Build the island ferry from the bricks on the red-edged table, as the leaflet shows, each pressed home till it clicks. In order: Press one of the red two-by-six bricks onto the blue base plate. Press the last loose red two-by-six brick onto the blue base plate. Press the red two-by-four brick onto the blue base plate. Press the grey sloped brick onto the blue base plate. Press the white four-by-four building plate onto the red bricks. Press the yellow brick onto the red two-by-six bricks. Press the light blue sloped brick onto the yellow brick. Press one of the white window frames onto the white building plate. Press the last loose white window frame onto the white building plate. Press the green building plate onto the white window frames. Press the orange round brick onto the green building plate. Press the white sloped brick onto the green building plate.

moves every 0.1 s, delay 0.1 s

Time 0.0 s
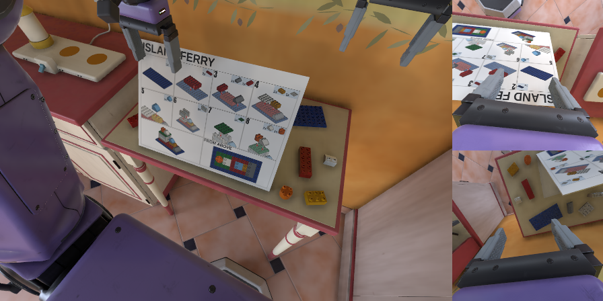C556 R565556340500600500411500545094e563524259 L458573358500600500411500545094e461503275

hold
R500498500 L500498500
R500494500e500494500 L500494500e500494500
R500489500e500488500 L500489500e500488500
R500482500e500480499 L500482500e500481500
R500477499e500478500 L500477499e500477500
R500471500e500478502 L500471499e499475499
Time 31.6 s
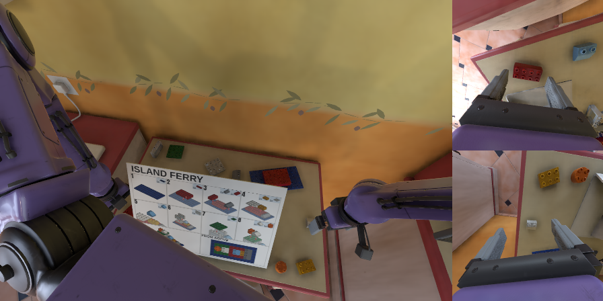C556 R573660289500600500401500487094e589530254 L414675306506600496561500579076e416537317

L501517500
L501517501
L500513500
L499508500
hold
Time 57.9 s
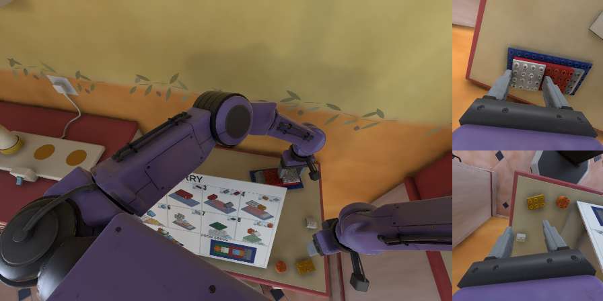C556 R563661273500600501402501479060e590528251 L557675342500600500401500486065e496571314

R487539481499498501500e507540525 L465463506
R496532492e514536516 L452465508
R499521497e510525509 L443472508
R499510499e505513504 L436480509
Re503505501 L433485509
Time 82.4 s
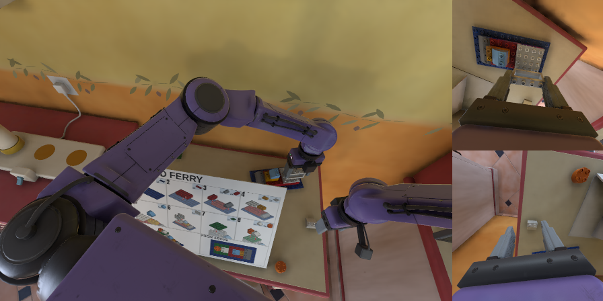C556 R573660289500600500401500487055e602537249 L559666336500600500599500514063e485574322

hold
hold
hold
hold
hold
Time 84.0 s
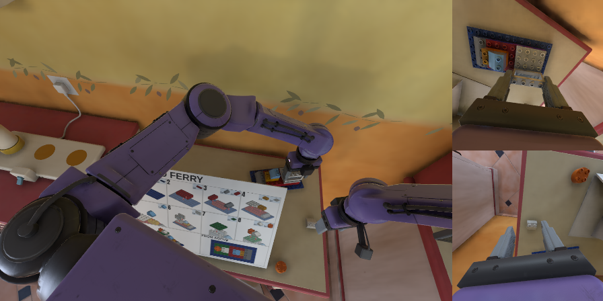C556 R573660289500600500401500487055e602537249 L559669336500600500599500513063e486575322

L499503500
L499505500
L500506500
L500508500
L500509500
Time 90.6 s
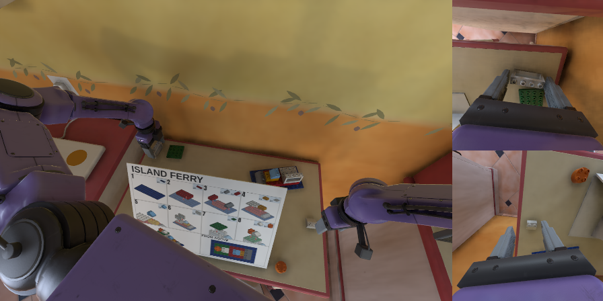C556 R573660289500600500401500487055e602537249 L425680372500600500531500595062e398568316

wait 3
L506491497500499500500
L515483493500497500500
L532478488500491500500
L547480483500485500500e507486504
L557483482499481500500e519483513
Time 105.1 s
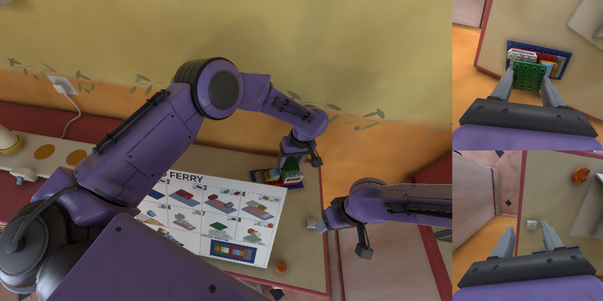C556 R573660289500600500401500487055e602537249 L555660343499600500401499487057e491558316

L502509500
L499505501
L499501501
hold
hold
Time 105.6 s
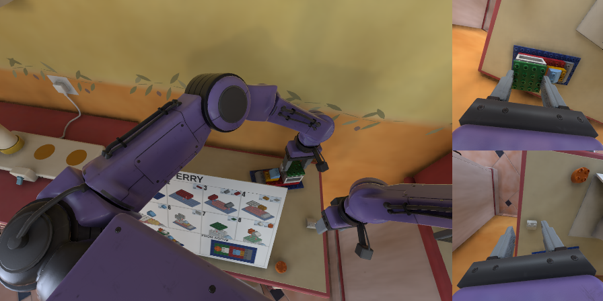C556 R573660289500600500401500487055e602537249 L558663342500600500401500487057e494562315

hold
hold
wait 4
L499501500
L499502499
L499503499
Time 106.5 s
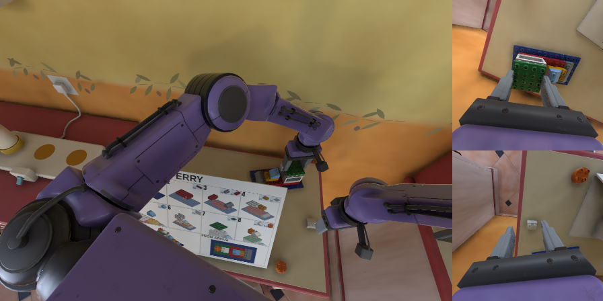C556 R573660289500600500401500487055e602537249 L558663342500600500401500487057e494562315

L499503499
L499503500
L500504500
L500506500
L500508500
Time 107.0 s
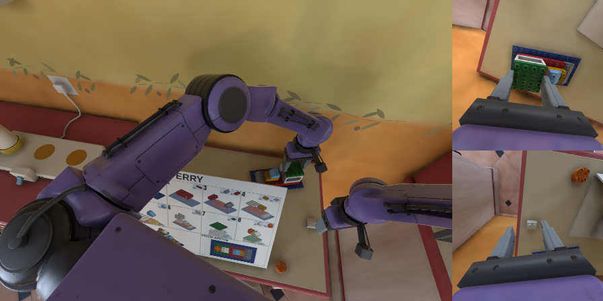C556 R573660289500600500401500487055e602537249 L558665342500600500401500487057e494563315

L500511500
L500514500
hold
hold
L500511500500500500500
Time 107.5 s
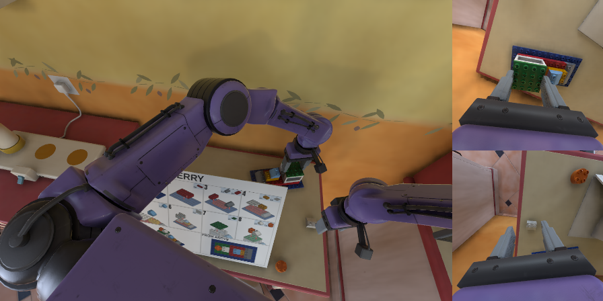C556 R574660289500600500401500487055e603537250 L559666343500600500401500487057e495565316

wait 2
R497495499500497500500 L500506500
R492489496500493500489 L500501500500500500515
R483488489500482500500 L500500500500500500508
R474492483500471500500 L498499499
R469497479500464500500e497499503 L495491499
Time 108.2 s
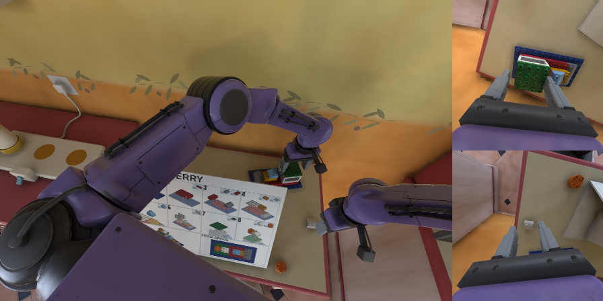C556 R570657286500600500403500477043e601534247 L558666342500600500401500487064e494563314

R467500478500461500500e497503506 L489482500
R468504477500460500500e495505510 L472476501
R468506478500460500500e491506514 L453478501
R467509478500461500500e488508518 L438483501
R466513478499462500500e485512522 L432489501
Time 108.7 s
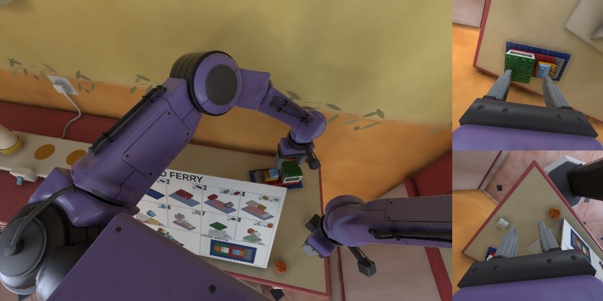C556 R556657276500600501433501425044e598535251 L549659342500600501401500487065e487552317

R467520478499465500500e482517527 L432495500
R469526479500470501500e480524530 L434500500499500501500
R476531483500480501500e482529529 L443505500
R483533488500490501500e486532525 L454508500
R491528494e492528517 L469510500499500501500
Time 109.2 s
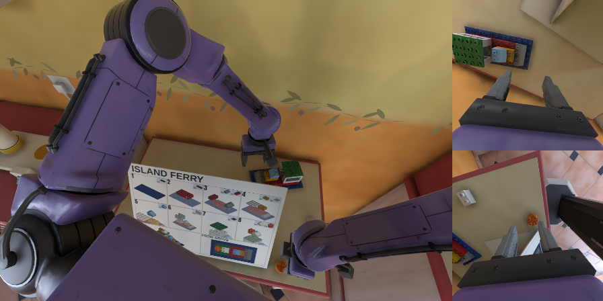C556 R542667267500600500479500402044e591544263 L520656342501600501401501487065e470537320

R497521498 L482510500
R500511499 L491507500
hold
hold
L500500500
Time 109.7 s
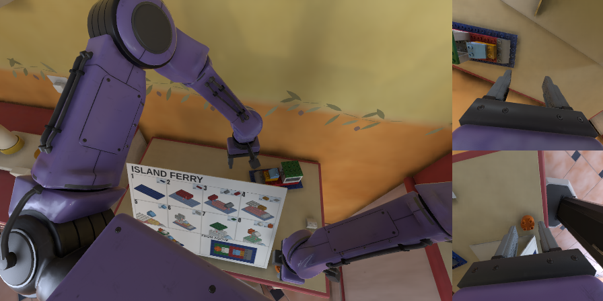C556 R539676265500600500482500402044e588552268 L511660342500600500401500487065e466537321

R500500500
hold
hold
R501506500
R501513500501500499500
R501518500
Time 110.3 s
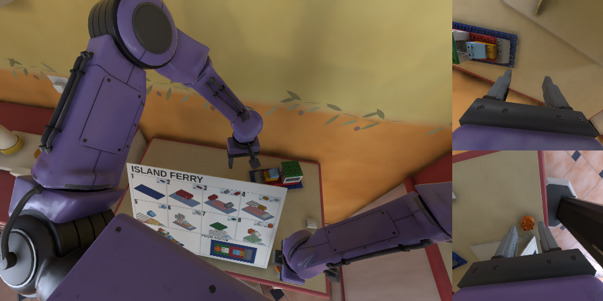C556 R540676265500600500482500402044e588553268 L511660342500600500401500487065e466537321

R501518500
R500513500
R500508500
R500503500
hold
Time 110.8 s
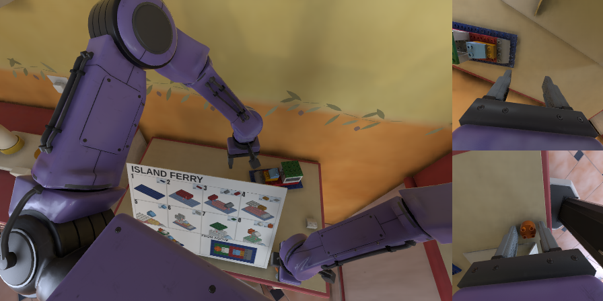C556 R540683265500600500482501402044e587559270 L511660342500600500401500487065e466537321

hold
R500500500500500500476
hold
hold
hold
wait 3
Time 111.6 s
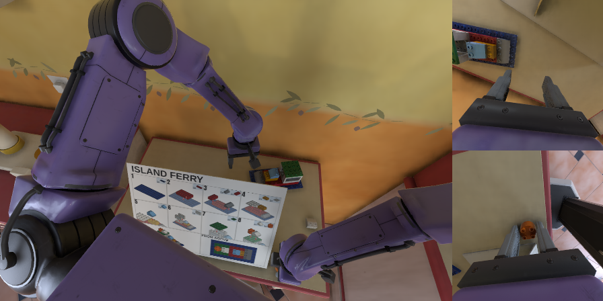C556 R540683265500600500482501402031e587559270 L511660342500600500401500487065e466537321

hold
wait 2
R502489503
R506478507500502500500
R515469520500507500500e510466484
R523468533500513500500e514465479
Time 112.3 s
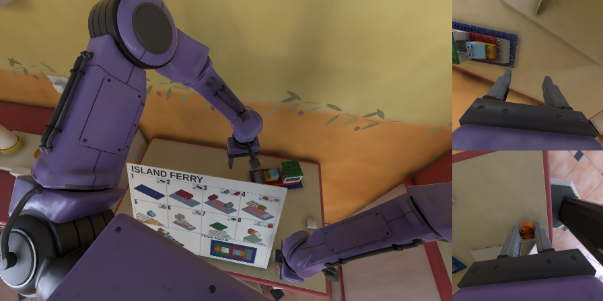C556 R541678267500600501480501402030e588555269 L511660342500600500401500487065e466537321

R528471545499518500500e515471479
R528475550499522500500e514482482
R526480553500524500500e512493488
R523483554500526500500e509499493
R520485555500527500500e504503499
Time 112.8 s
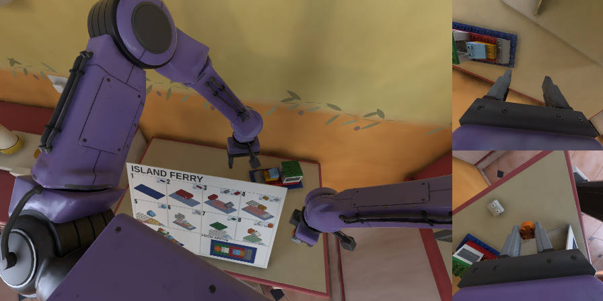C556 R553666288500600500451500413030e594544260 L511660342500600500401500487065e466537321

R518487555500528500500e500506503
R515488555501529500500e495508508
R513490554501530500500e491510511
R510490554501531499500e487511514
R508491554500531500500
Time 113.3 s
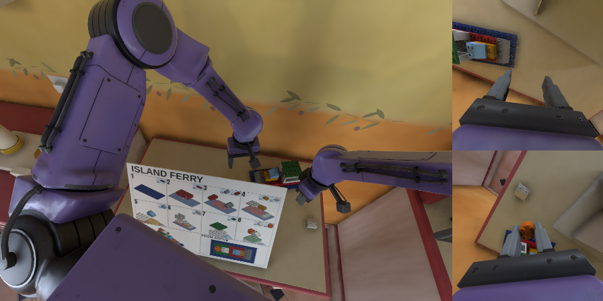C556 R561661314500600500417500445030e594547262 L511660342500600500401500487065e466537321

R505492554501531500500
R503494553501529500500
R501498549501521499500
R500502543501511499500
R500509528501504500500
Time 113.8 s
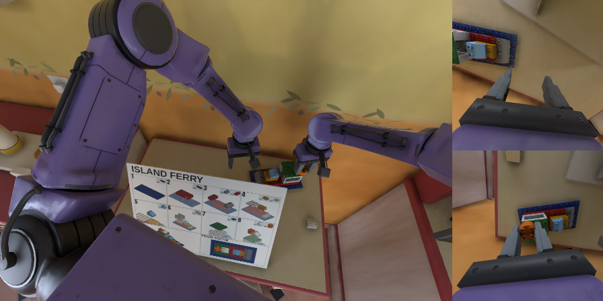C556 R562658338500600499401500484030e585556270 L511660342500600500401500487065e466537321

R500513513
R501511503
hold
hold
hold
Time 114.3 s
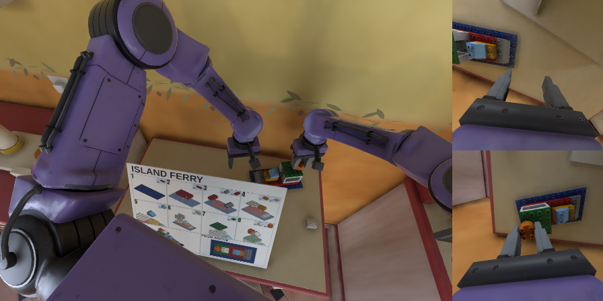C556 R562662343500600500401500486030e580563274 L511660342500600500401500487065e466537321

hold
hold
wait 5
R498501499
R496502499500501499500
R496503499
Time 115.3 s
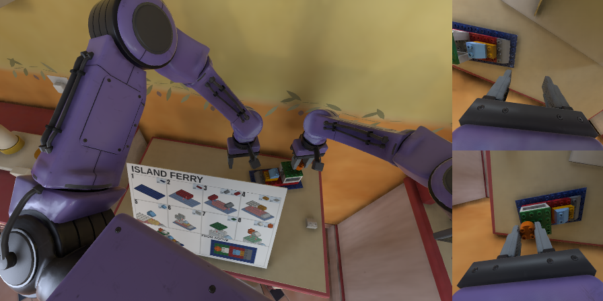C556 R562662343500600500401500486030e580563274 L511660342500600500401500487065e466537321

R498503500
R499504500
R500504500
R500506499
R500508499
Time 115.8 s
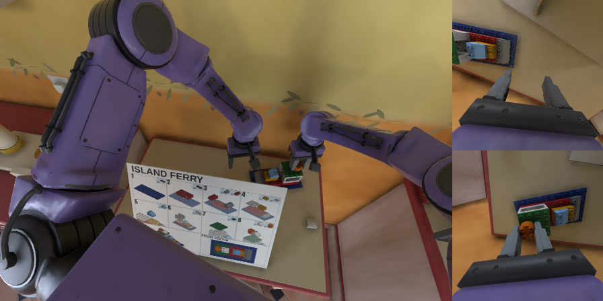C556 R561663343501600500401501487030e579564274 L511660342500600500401500487065e466537321

R500509499
R500510500
hold
hold
hold
